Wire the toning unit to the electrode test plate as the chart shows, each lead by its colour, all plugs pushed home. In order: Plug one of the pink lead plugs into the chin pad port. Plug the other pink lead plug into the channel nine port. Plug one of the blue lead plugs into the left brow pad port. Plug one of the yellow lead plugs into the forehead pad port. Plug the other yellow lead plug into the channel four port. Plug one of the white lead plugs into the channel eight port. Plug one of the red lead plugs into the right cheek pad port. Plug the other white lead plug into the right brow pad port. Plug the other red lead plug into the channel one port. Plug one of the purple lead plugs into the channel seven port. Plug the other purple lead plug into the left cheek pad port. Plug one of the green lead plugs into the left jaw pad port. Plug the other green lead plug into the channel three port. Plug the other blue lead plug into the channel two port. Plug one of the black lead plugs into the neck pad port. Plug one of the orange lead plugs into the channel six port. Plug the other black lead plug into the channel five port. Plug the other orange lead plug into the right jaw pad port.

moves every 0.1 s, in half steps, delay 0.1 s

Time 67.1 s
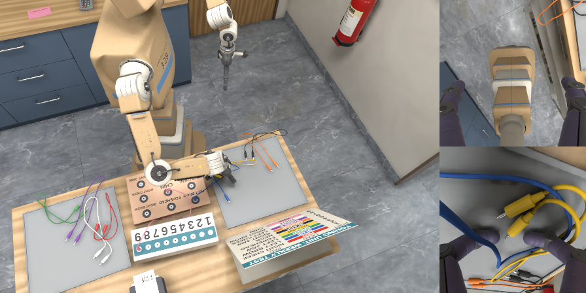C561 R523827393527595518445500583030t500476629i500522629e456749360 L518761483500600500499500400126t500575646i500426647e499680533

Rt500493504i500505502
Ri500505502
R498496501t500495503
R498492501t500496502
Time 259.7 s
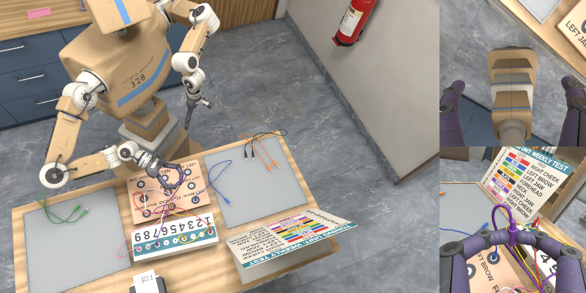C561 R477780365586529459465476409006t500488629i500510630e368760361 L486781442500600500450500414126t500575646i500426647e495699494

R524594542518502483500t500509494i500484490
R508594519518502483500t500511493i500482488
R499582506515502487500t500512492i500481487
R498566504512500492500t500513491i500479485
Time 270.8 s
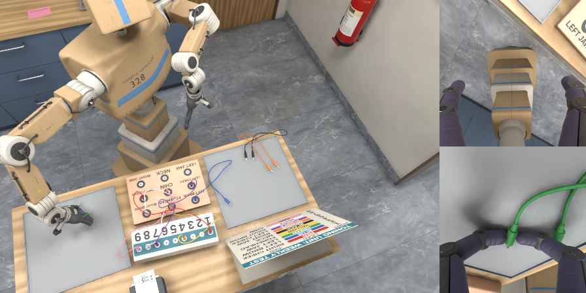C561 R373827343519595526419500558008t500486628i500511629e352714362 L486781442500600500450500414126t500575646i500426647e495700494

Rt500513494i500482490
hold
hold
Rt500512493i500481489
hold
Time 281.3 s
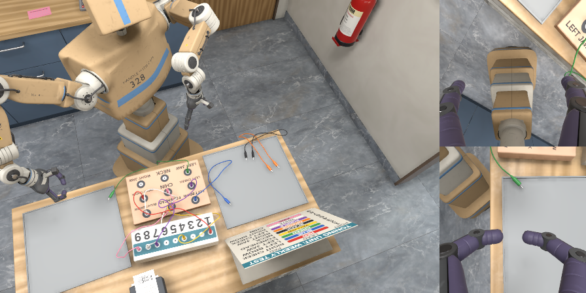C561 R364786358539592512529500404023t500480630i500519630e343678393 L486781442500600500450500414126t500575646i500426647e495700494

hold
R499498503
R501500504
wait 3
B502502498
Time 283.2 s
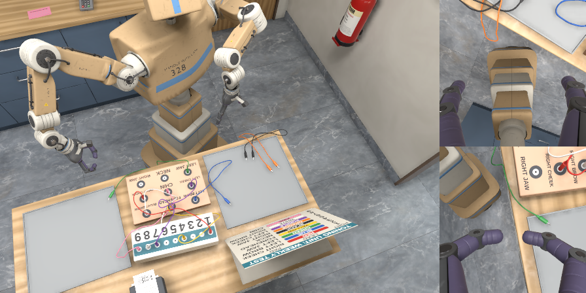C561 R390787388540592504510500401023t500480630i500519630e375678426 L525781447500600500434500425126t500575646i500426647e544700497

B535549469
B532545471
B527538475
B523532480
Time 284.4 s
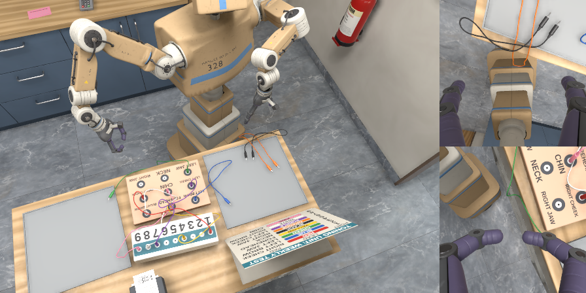C561 R412787408540591498495500400023t500480630i500519630e404678448 L555781446500600500424500436126t500575646i500426647e581700492

hold
hold
hold
hold
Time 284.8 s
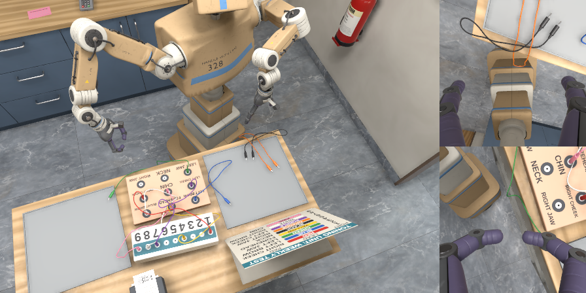C561 R413787408540592498495500400023t500480630i500519630e404678448 L556781446500600500424500436126t500575646i500426647e581700493

R499490498493496504500
R498482494488492511500
R497480492486490512500e507488517
R499484491488490511500e468518546
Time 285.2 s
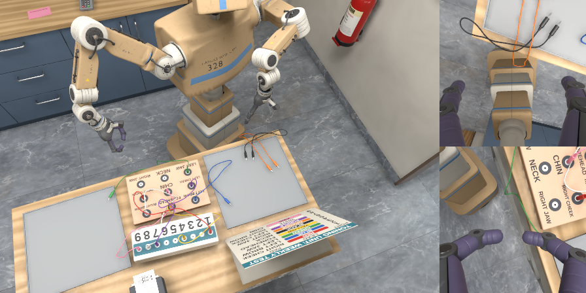C561 R412785407537593495498495400023t500480630i500519630e406676449 L555781446500600500424500436126t500575646i500426647e582700493

R498484489486488512500e424562580
R486484473477480523500e433566562
R477490448467468537500e473532511
R474500426465460548500
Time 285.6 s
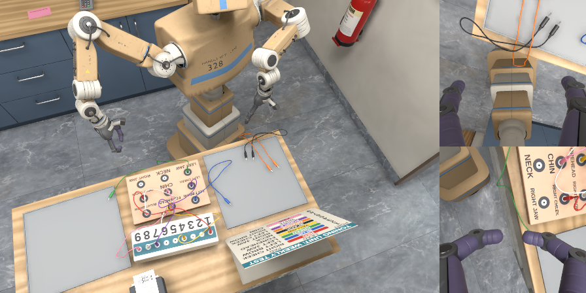C561 R410782403528595486510483402023t500480630i500519630e395685462 L555781446500600500424500436126t500575646i500426647e581700493

R474506416466456550500
R469512408472452551500
R463518407479450551500
R464536411486450548500
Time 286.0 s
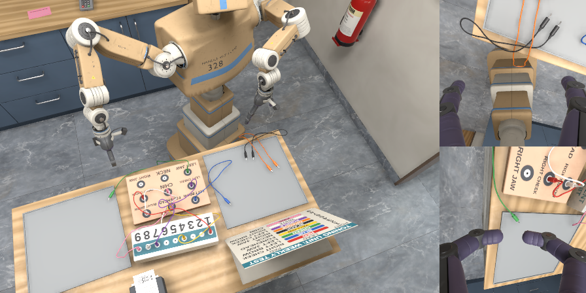C561 R403784384501595468550472418023t500480630i500519630e396686453 L556781446500600500424500435126t500575646i500426647e581700492

R471556421495450542500
R480572446500454536500
R489576473505462528500
R494568492505472521500
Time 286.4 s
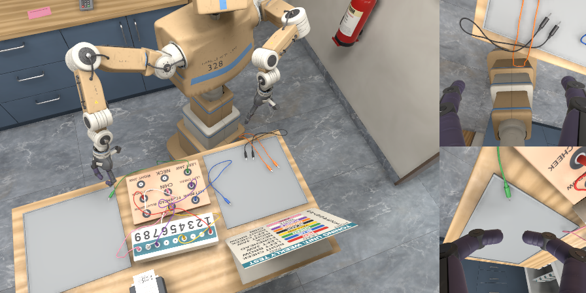C561 R396796367485591462582489444023t500480630i500519630e397694435 L555781446500600500424500436126t500575646i500426647e582700493

R498554501503482512500
R501532504502492506500
hold
hold
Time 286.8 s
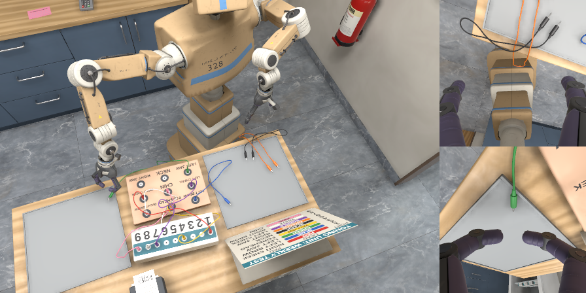C561 R395808365482591462590500456023t500480630i500519630e397702427 L555781446500600500424500436126t500575646i500426647e582700493

hold
hold
R497520502500498500500
R494542502
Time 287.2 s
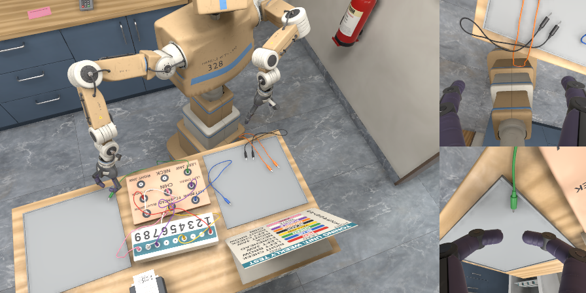C561 R395808365481591462590500456023t500480630i500519630e397702427 L555781446500600500424500436126t500575646i500426647e582700493

R494550502500496500500
R494548502
R498540504497498499500
R501534504
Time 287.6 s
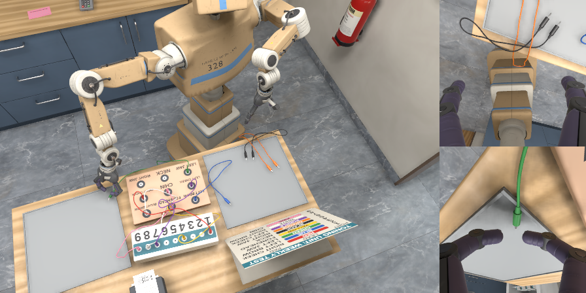C561 R394820365482591462591500458023t500480630i500519630e397709424 L555781446500600500424500436126t500575646i500426647e582700493

R499524503
R499518503
R496510505
R494504506500500500500
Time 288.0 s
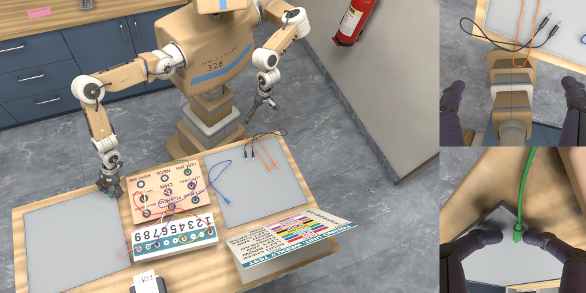C561 R394826365483590461591500459023t500480630i500519630e397714422 L555781446500600500424500436126t500575646i500426647e582700493

R490504510
R487508509t500506500i500496501
hold
R499502506i500496501
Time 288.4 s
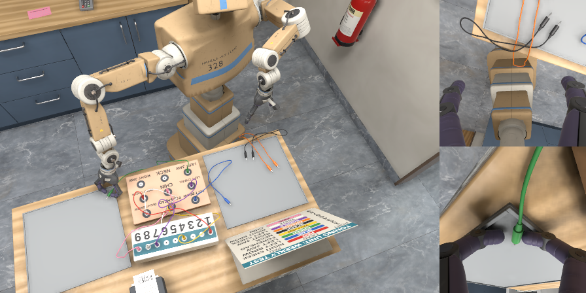C561 R392826366483591461591500458017t500484629i500518630e397714422 L555781446500600500424500436126t500575646i500426647e581700493

Rt500502501i500496501
Ri500496501
Rt500502501i500496501
Rt500503501i500499501
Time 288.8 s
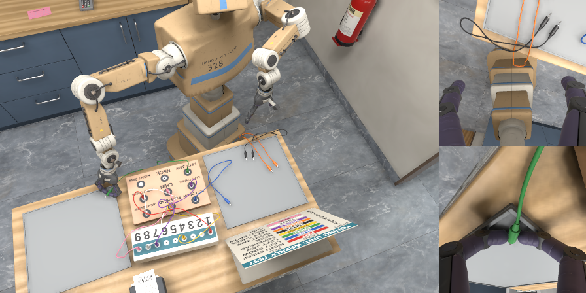C561 R392826366483591461591500459010t500487629i500513630e397714422 L556781446500600500424500436126t500575646i500426647e581700493

Rt500501499i500496498
Rt500505496i500488493
Rt500510493i500481488
Rt500511493i500481488
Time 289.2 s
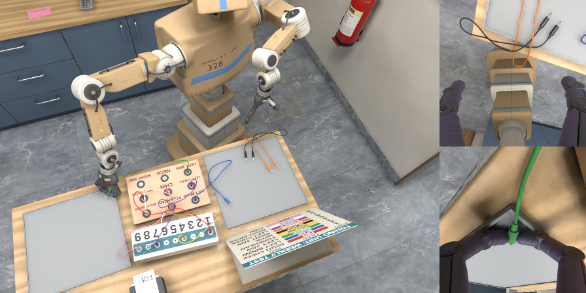C561 R392827366483591461591500459007t500488628i500511629e397714422 L555781446500600500424500436126t500575646i500426647e581700493

Rt500513493i500481489
hold
Ri500480488
Rt500513492
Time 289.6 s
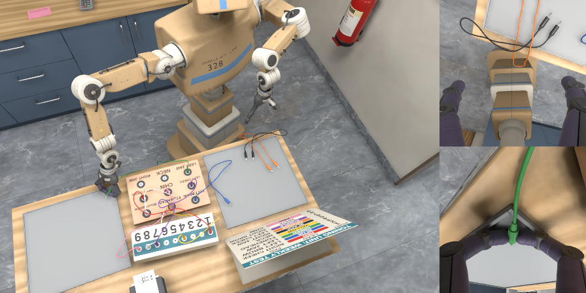C561 R392827366483591461591500458006t500488629i500511629e397714422 L555781446500600500424500436126t500575646i500426647e581700493

R501496504
R499472503500496500500
R501440502499488498500
R505414504495464496500t500510494i500485491
R514400507489440495500t500507495i500488493
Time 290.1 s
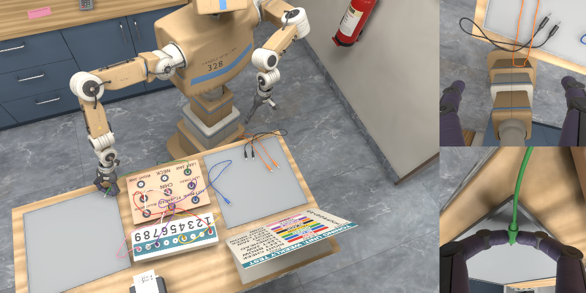C561 R392821366485591461593499462006t500488629i500511630e397709424 L555781446500600500424500436126t500575646i500426647e582700493

R542404512483428497500t500509494i500486492
R571420515477424501500t500510493i500484490
R594448518471422507500t500512492i500482488
R610472520465426512500t500513491i500480487
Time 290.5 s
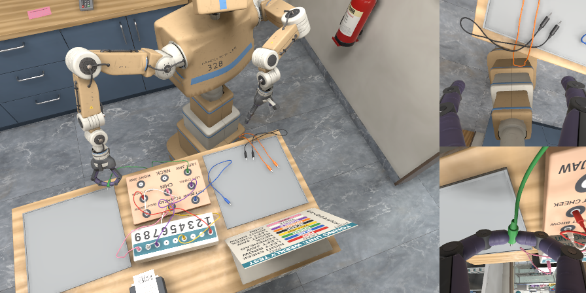C561 R401802367508585448599498512006t500488629i500510630e397694435 L555781446500600500424500435126t500575646i500426647e582700493

R616484521461430517500
R617488522458434524500t500514491i500479487
R617490522454438531500
R618490521452442540500
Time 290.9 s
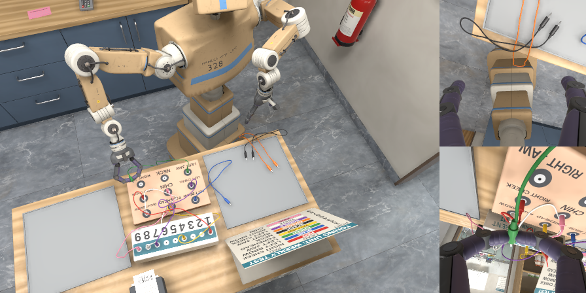C561 R426797371528572436579521558006t500488629i500510630e395696437 L555781446500600500424500436126t500575646i500426647e581700493

R618490514452446547500
R614492500453450551500
R604494478453454559500
R590494454453458563500
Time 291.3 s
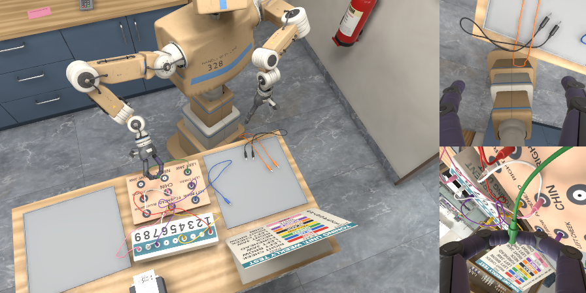C561 R452796372534558426536564568005t500488630i500510630e392711429 L555781446500600500424500436126t500575646i500426647e581700493

R573494433456460566500
R557494420459464569500
R545496416462466572500
R539496418463468573500
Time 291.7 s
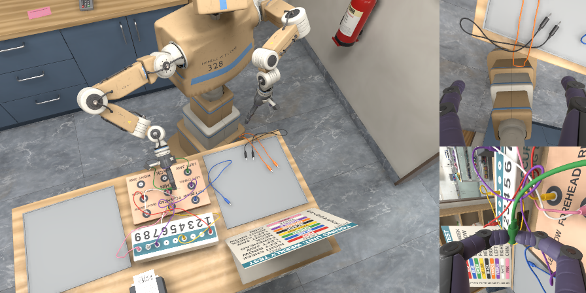C561 R469795358531549419479587545005t500489629i500510630e397728418 L555781446500600500424500436126t500575646i500426647e581700493

R534496419464468575500
R534498419465470577500
R534498422467470576500
R533498424468470575500
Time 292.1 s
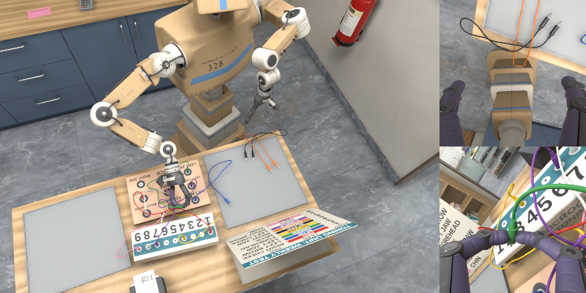C561 R477795339525542413427567512005t500489630i500510630e406739411 L555781446500600500424500436126t500575646i500426647e582699493

R532500425468472577500e553534471
R529506429470474573500e560520467
R524512443478480553500t500514491i500478485e559498465
R515516461486488533500e550490471
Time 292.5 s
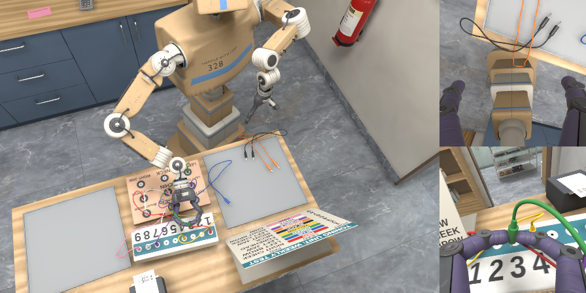C561 R484796322522535409403517483006t500488630i500510630e417746404 L555781446500600500424500436126t500575646i500426647e582700493

R504508481493494514500e527494486
Rt500513492i500480487e513498494
Rt500510494i500485491
Rt500507496i500489494
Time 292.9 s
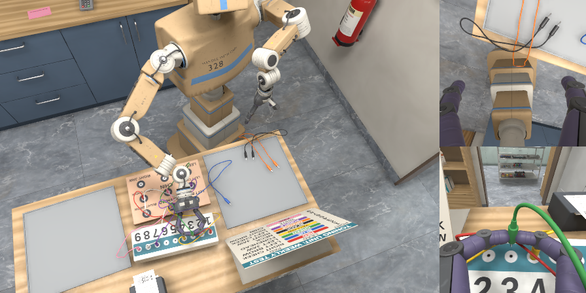C561 R486798316522533408403501477005t500488630i500510630e423745401 L555781446500600500424500436126t500575646i500426647e582699493

R499498503501500502500
R501508504499500503500
R501516504498500504500
R501520504497500507500t500508495i500488493
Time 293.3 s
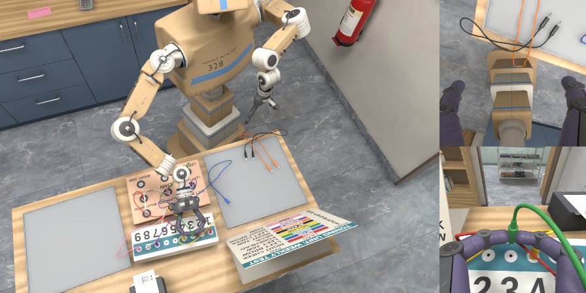C561 R486799316522533408403500477006t500488630i500510630e424745400 L555781446500600500424500436126t500575646i500426647e581699493

R501520504497500507500t500507496i500489494
R499516503t500508495i500488493e519500492
R500508500t500510495i500486492e516496492
R498506501t500511493i500484490e511498495
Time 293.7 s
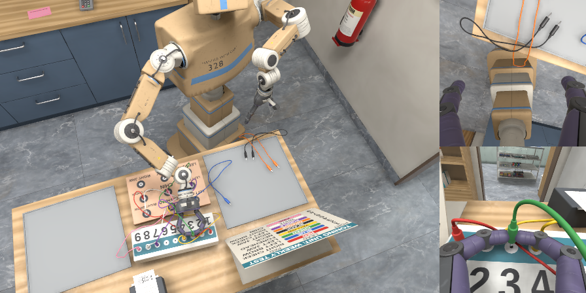C561 R487804317520532408403495477006t500488630i500510630e427746399 L555781446500600500424500436126t500575646i500426647e581700493

R498508501t500512492i500482488e511500495
R497512499t500514491i500480487
R499512498t500515490i500478485
R498508497
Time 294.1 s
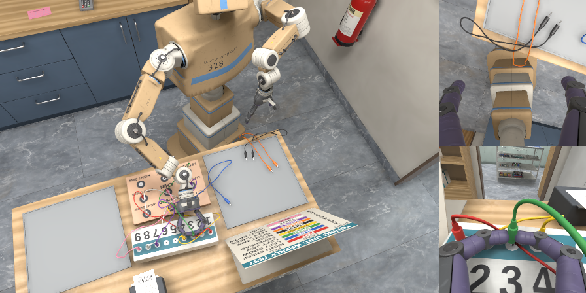C561 R487805317520532407403495477005t500488630i500510630e429745399 L555781446500600500424500436126t500575646i500426647e581700492

hold
Ri500479485
hold
R499506498
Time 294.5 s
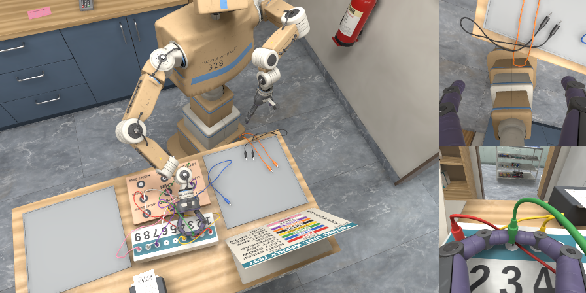C561 R487805317520532407403496478005t500488630i500510630e429746398 L556781446500600500424500436126t500575646i500426647e581700492

R498500501
R498492501
R497490499
R498490497500500500500
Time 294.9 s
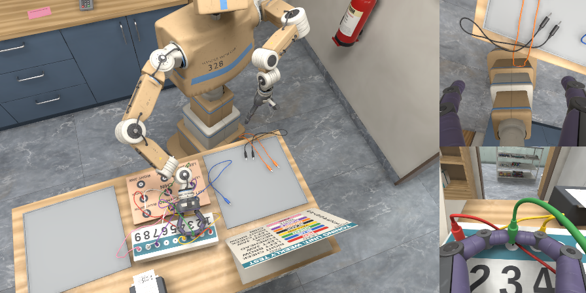C561 R487805317520533408403495477005t500488630i500510630e428745399 L555781446500600500424500436126t500575646i500426647e581700492

R498492497
R499496498
R499500498
R499504498
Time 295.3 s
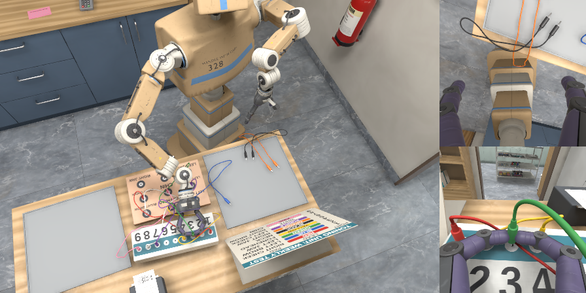C561 R487805317519533408403495478005t500488630i500510630e428745399 L556781446500600500424500436126t500575646i500426647e581700493

R499508498500500500500
R499508498
R499510498
hold
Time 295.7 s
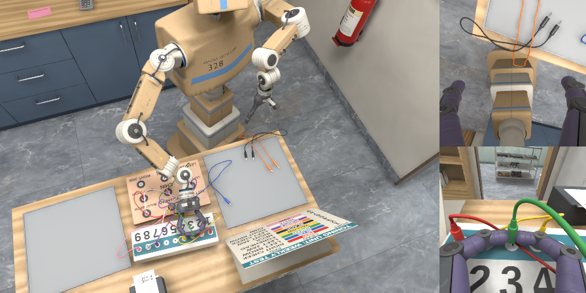C561 R487805317519532407402495479005t500488630i500510630e429746398 L555781446500600500424500436126t500575646i500426647e581700492

hold
R498500501
R499492503
R498492501497500499500
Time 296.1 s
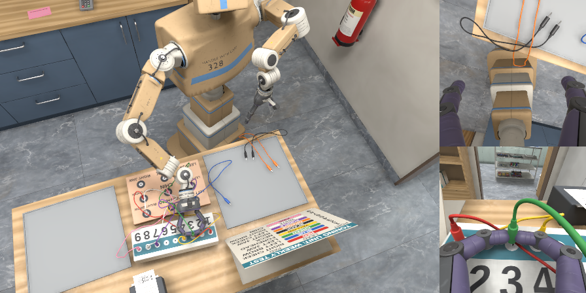C561 R487805317519532407402495479005t500488630i500510630e429745398 L556781446500600500424500436126t500575646i500426647e581700492

R499490498
R499492498497500499500e511496495
R499496498e511494495
R499500498e509500496
